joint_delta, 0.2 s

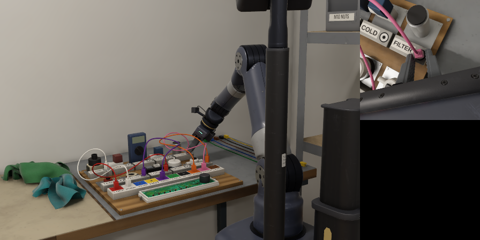R joints 20 35 85 41 45 -80, 600 -88 55, 49 31 -81, 55 -83 1, 23. Torso joints 424. Base. Camera -724 911 547, 79 -57 -22, -59 -81 -3

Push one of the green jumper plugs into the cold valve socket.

R511476504489522508500
